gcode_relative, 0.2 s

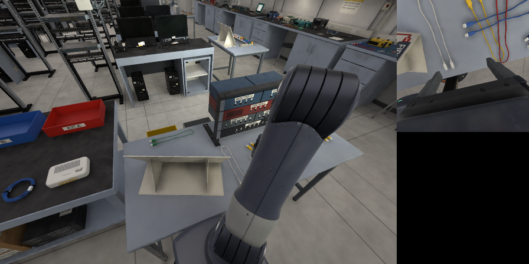R 321 -313 181, 0 0 -100, 0 -100 0, 110. Base. Head -20 45. Camera 17 124 753, 66 -24 -71, -34 -94 0

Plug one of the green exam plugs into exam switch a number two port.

G91 G1 X2.4 Y5.1 Z2.6 A0.0 B0.0 C2.5 S70.0
